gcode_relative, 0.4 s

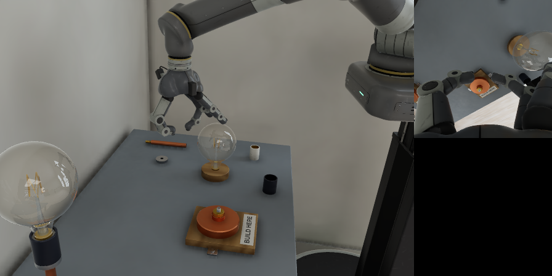R 638 116 211, -1 -1 -100, -77 -63 1, 33, tips 0 -29 158, 30 124 157, 0 27 160, -30 125 157. Base. Camera 543 1070 656, 2 -90 -44, -100 -4 4

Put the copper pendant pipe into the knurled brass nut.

G91 G1 X39.4 Y-83.8 Z-2.4 A-0.1 B-0.4 C11.9 S32.9
